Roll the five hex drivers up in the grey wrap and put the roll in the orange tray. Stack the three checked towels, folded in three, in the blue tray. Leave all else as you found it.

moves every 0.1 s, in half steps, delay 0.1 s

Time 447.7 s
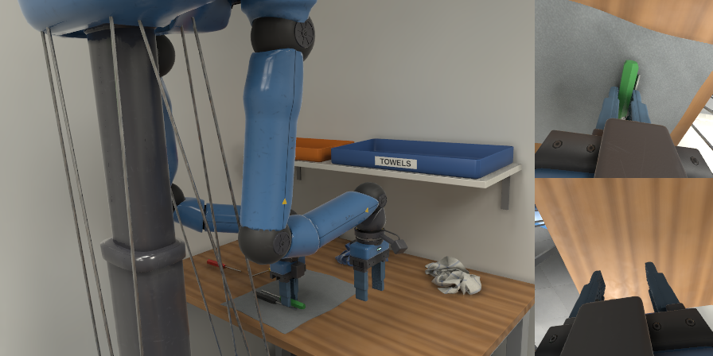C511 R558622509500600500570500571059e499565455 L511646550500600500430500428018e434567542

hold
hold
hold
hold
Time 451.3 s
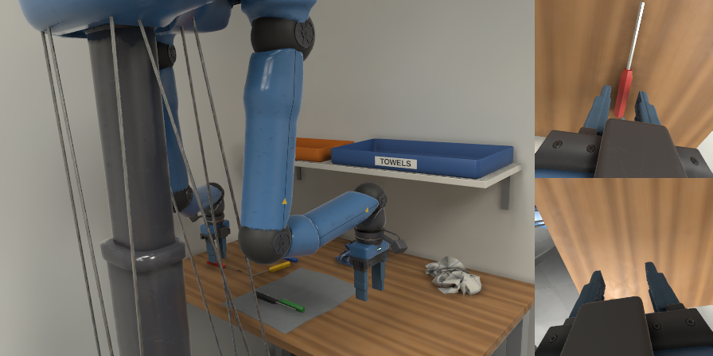C511 R558622509500600500570500571059e499565455 L453643631500600500434500424037e437566554

L502512500500500500496
L502518500
L500520500
L500518500
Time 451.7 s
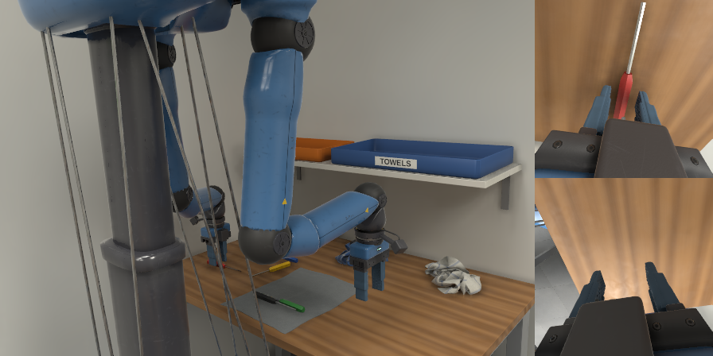C511 R558622509500600500570500571059e499565455 L453647630500600500434500424033e437566555

L500512500
L502506500
hold
hold
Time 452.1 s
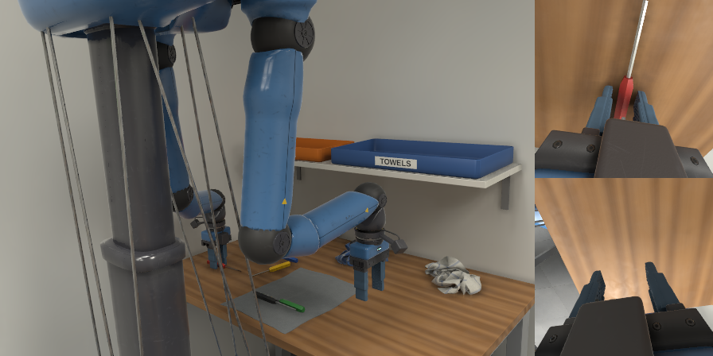C511 R558622509500600500570500571059e499565455 L453649630500600500434500424033e437566556

hold
L498500500500500500467
hold
L500498500
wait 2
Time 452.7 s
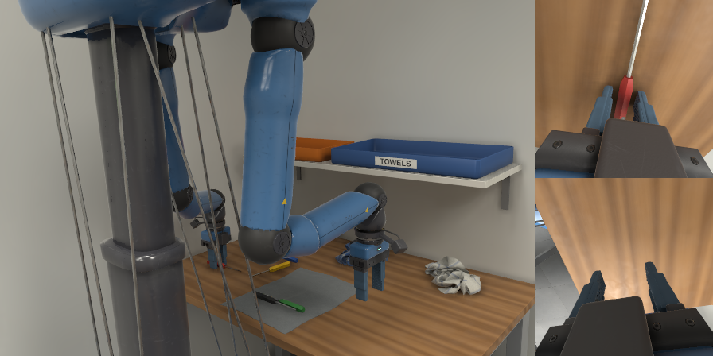C511 R558622509500600500570500571059e499565455 L453649630500600500434500424033e437566556

L500500500
hold
hold
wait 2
L500488498
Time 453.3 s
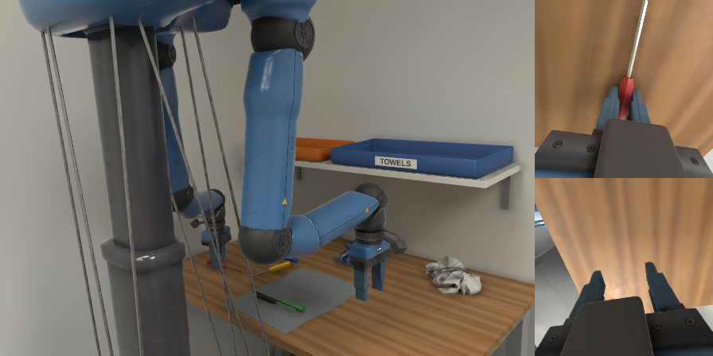C511 R558622509500600500570500571059e499565455 L453649630500600500434500424018e437566556

L499474496
L500466492
L503464487
L515470476
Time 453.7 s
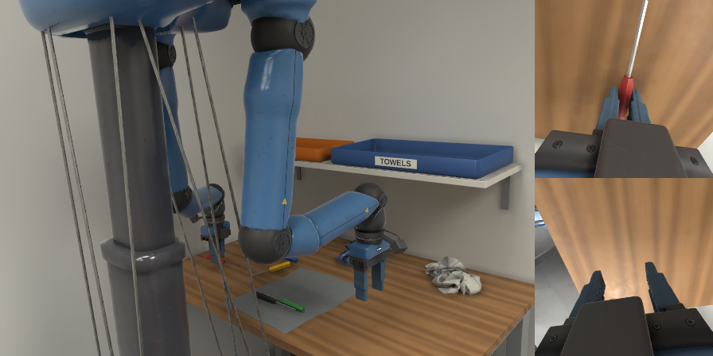C511 R558622509500600500570500571059e499565455 L453643629500600500434500424018e437566553

L529476465500502500500
L545482451
L559484440500502500500
L567486430500504500500
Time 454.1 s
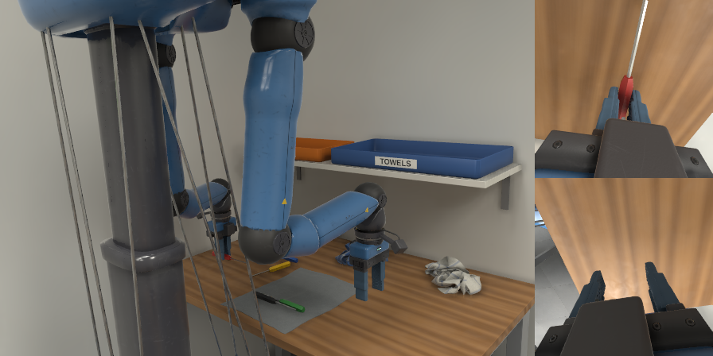C511 R558622509500600500570500571059e499565455 L461638620499600501434500425018e436567546

L572488425
L572490425498502498500
L568494426498502498500
L564498427
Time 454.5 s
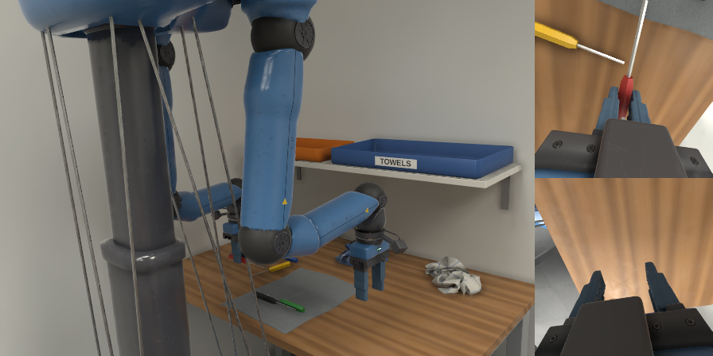C511 R558622509500600500570500571059e499565455 L477635604499600500432500427018e432567539

L561502425500502498500
L561504421
L557506414498502498500
L555508414
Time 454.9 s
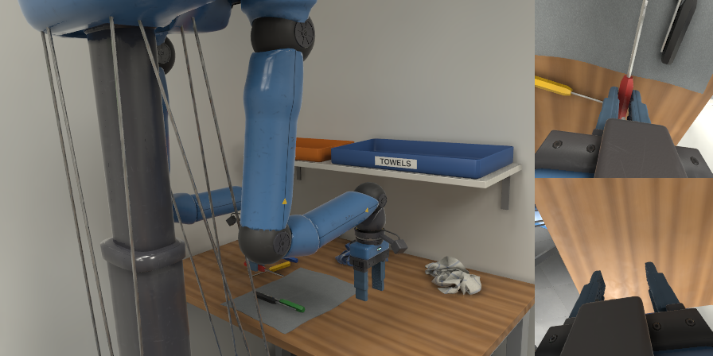C511 R558622509500600500570500571059e499565455 L491636583499600501431500428018e427566537

L550508421
L537510437500502500500
L527512453
L516514470
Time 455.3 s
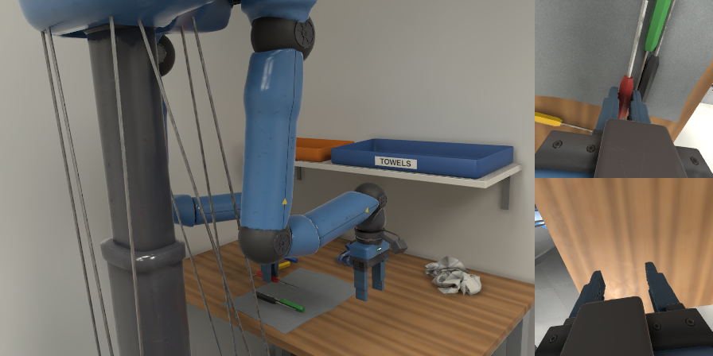C511 R558622509500600500570500571059e499565455 L499638570499600501430500429018e426566539

L506518482
L502522489
L500522492
L501520494
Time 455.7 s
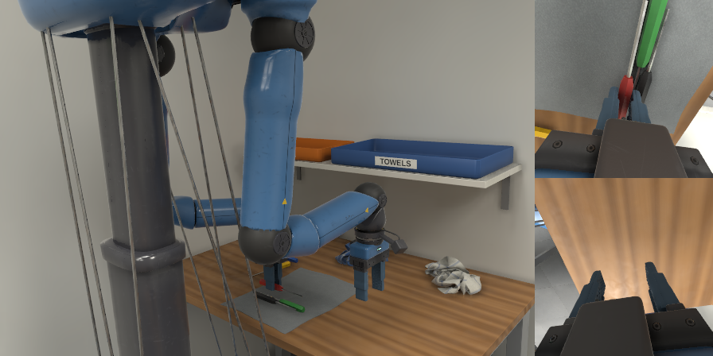C511 R558622509500600500570500571059e499565455 L500643566499600500430500428018e427567540

L502516498
hold
hold
hold
L498500500500500500510
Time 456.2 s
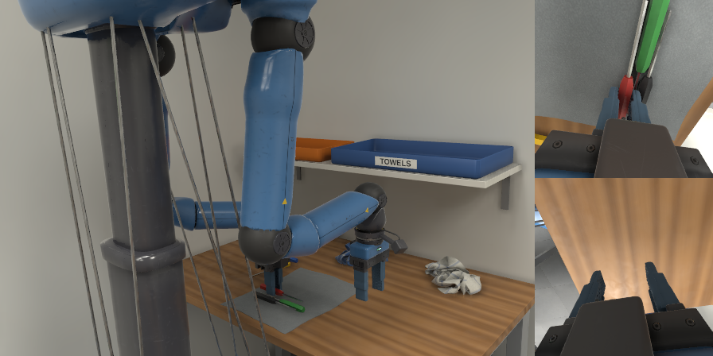C511 R558622509500600500570500571059e499565455 L501645566499600500430500428018e428567540

L498500500500500500507
hold
hold
hold
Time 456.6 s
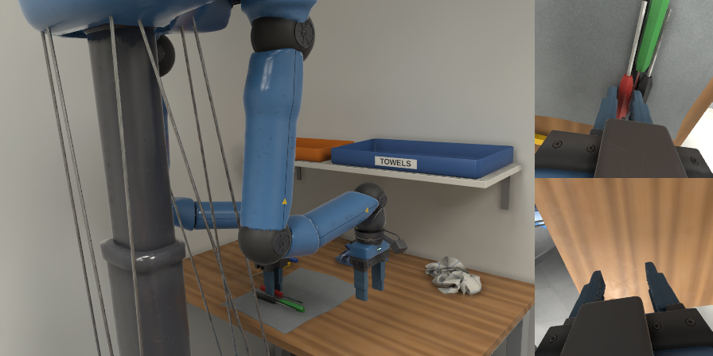C511 R558622509500600500570500571059e499565455 L500645566500600500430500428028e427567540

hold
hold
hold
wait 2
L500488500
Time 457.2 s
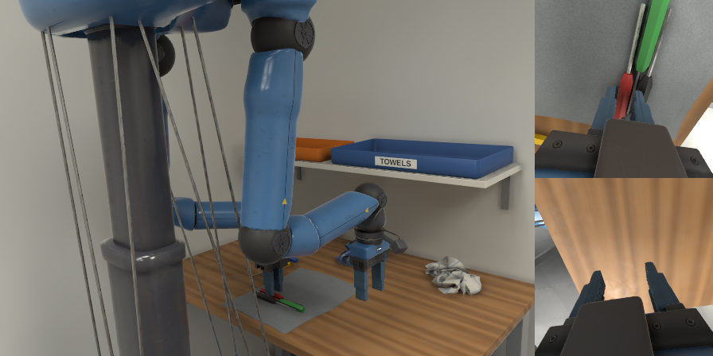C511 R558622509500600500570500571059e499565455 L500645566499600500430500428025e427567540

L500478500500500500503
L498474502
L500474510500502500505
L504480530
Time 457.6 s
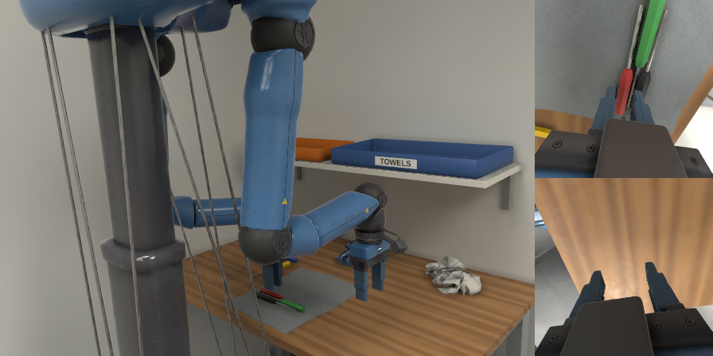C511 R558622509500600500570500571059e499565455 L500640566500600500430500429027e427566539

L509486551
L516490572
L520494590500502500503
L522494600
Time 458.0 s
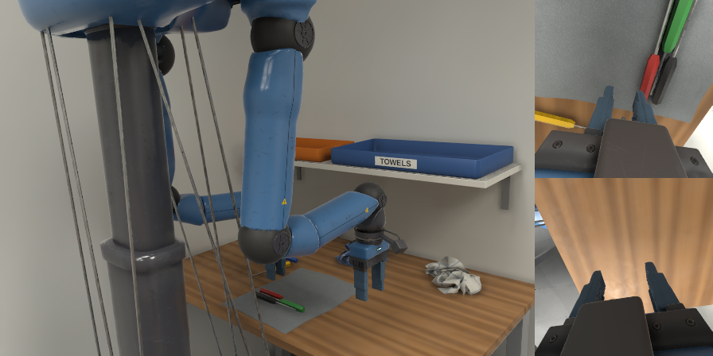C511 R558622509500600500570500571059e499565455 L503637579500600500429500429033e432567541

L520494602
L519496596
L516500593500502500500
L516500593
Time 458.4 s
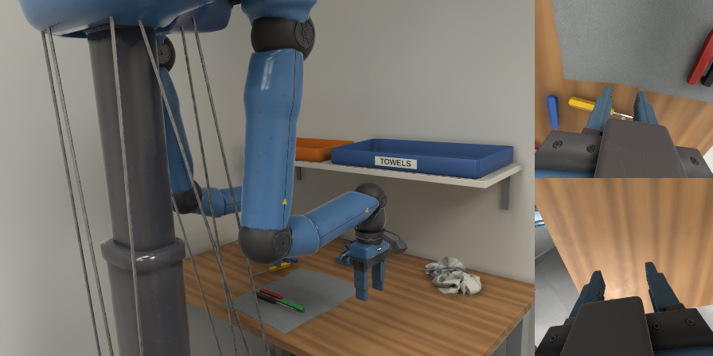C511 R558622509500600500570500571059e499565455 L508637601500600500429500430033e445566550

L517500595502500500503
L517500595
L514502593502502500500
L510504584
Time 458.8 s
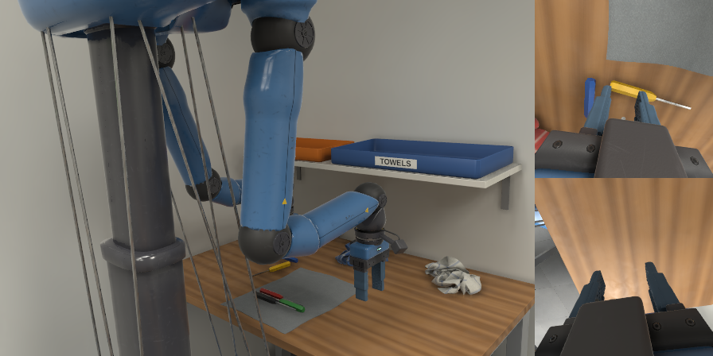C511 R558622509500600500570500571059e499565455 L512637622500600500428500430036e456562564

L506504572
L501510553
L498518537
L496522521
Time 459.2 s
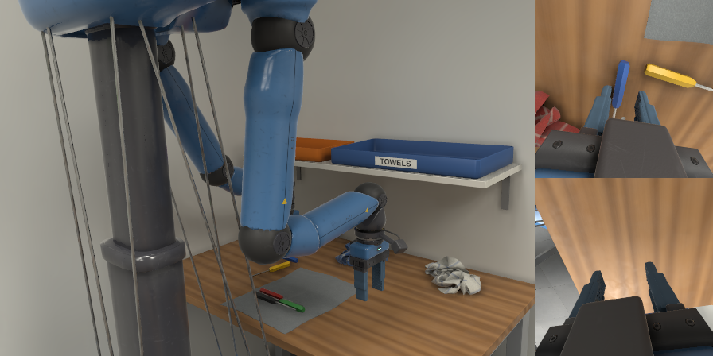C511 R558622509500600500570500571059e499565455 L513640637500600500428500431036e464554578

L496522511
L497514505
hold
hold
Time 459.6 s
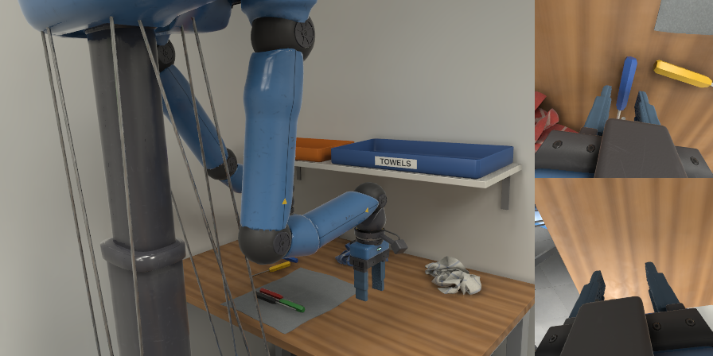C511 R558622509500600500570500571059e499565455 L512643639500600500428500431036e467551582

hold
L500506498
L500512500500502500497
L500516500
L500520500
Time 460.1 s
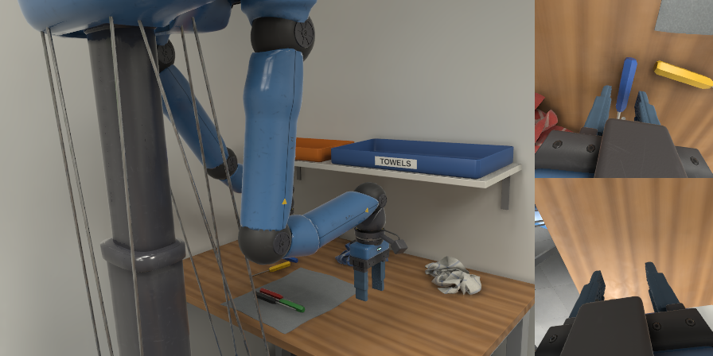C511 R558622509500600500570500571059e499565455 L512645639500600500427500431036e467550583

L500518498
L500512498
L500506498
hold
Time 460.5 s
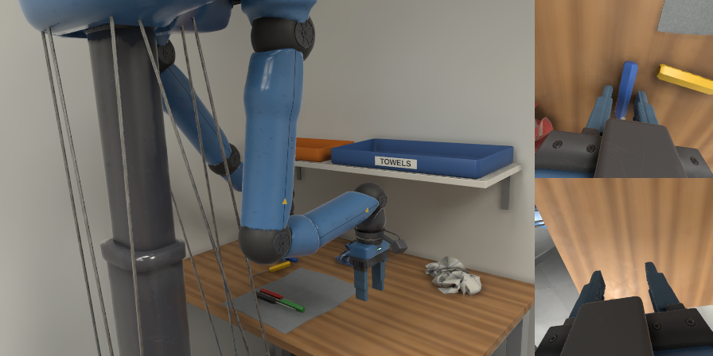C511 R558622509500600500570500571059e499565455 L512649639500600500427500432033e469548585

hold
L500500500500500500467
L500500500
hold
hold
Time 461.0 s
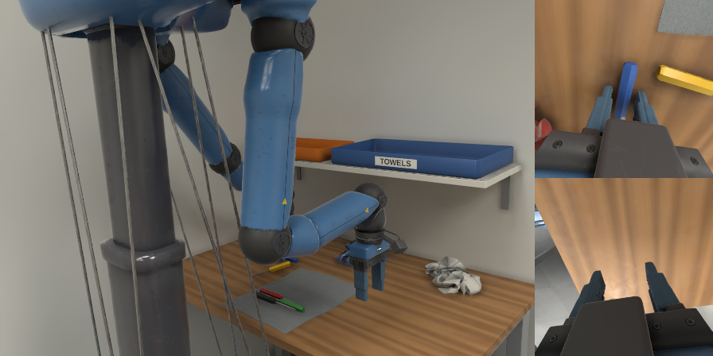C511 R558622509500600500570500571059e499565455 L512649639500600500427500432033e469548586

hold
hold
hold
hold
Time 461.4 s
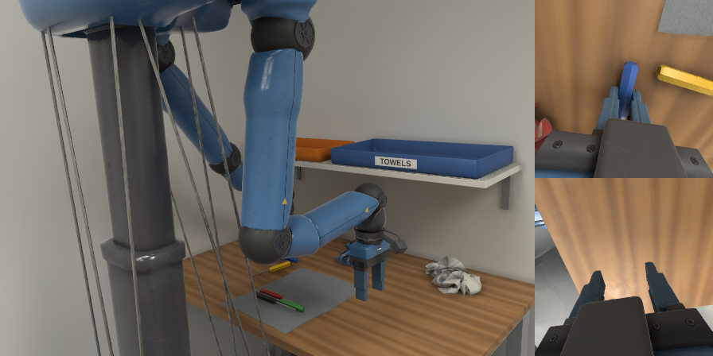C511 R558622509500600500570500571059e499565455 L512649639500600500427500432018e469548586

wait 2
L500486500
L500472498
L500466490
L500466484
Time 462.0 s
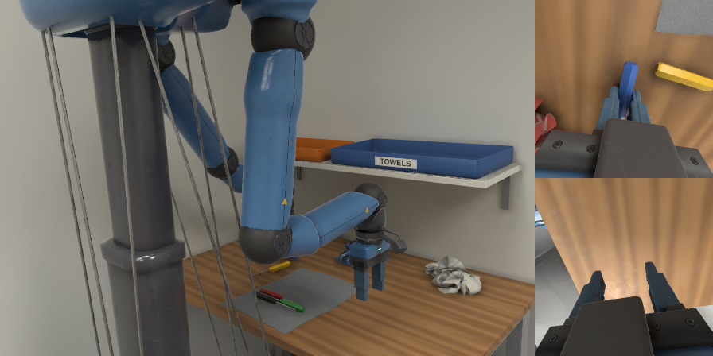C511 R558622509500600500570500571059e499565455 L512644638500600500427500432018e466552581

L499472467498498500500
L501478451
L501482430
L502486414500498500500
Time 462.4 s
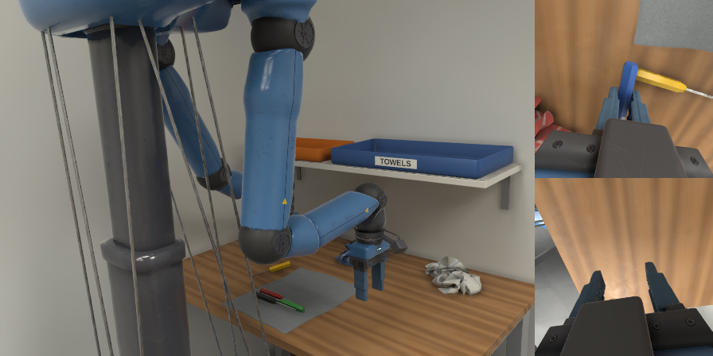C511 R558622509500600500570500571059e499565455 L512639630500600500428500431018e462556574

L503488401
L503490393
L503494393
L504496397500498500500
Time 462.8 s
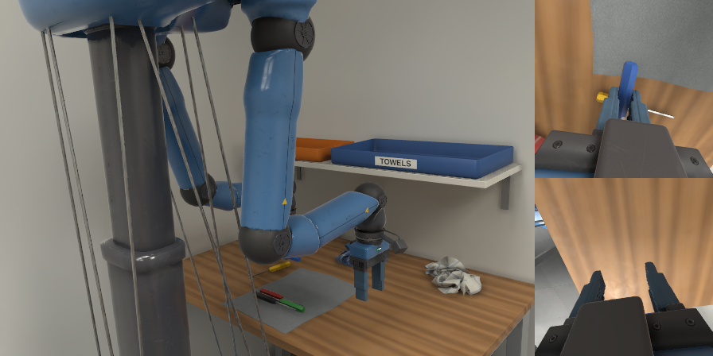C511 R558622509500600500570500571059e499565455 L513636605500600500428500430018e451564555

L505498401
L505502403
L507504400498500500500
L508504396
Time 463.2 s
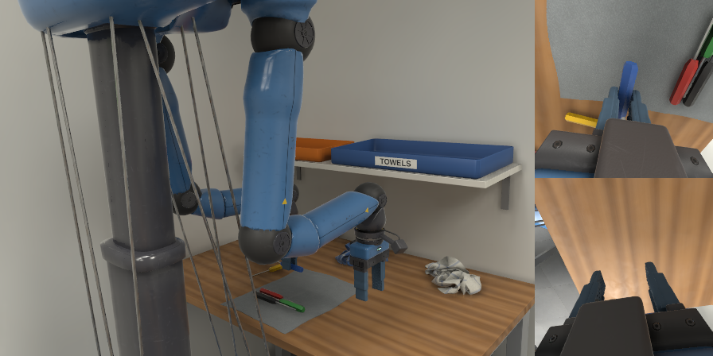C511 R558622509500600500570500571059e499565455 L514636582500600501429500430018e443566546

L508506398
L508508404498498500500
L508508425
L508510443
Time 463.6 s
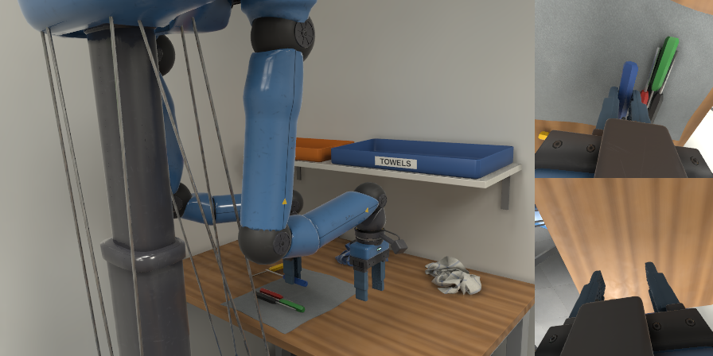C511 R558622509500600500570500571059e499565455 L515637563499600501430500429018e439567543

L504514464
L502516481
L502520489
L502524491
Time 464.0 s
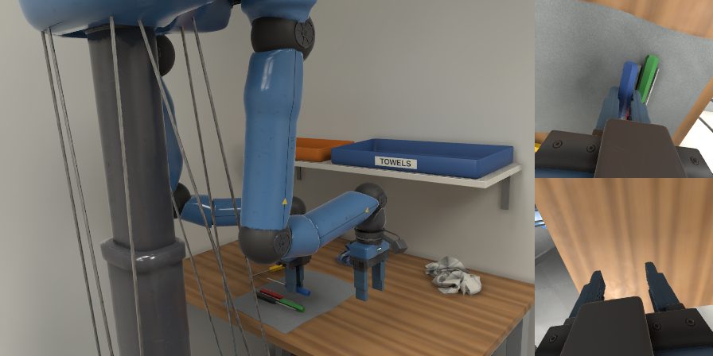C511 R558622509500600500570500571059e499565455 L515641556499600500430499429018e438567543

L503520493
L502514498
L500508500
hold
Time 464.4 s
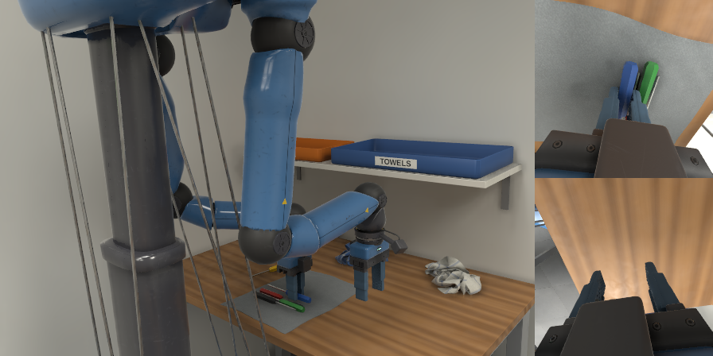C511 R558622509500600500570500571059e499565455 L516645555499600500430499429018e439567543

hold
hold
L500498500500500500510
L500500500500500500507
L500500500
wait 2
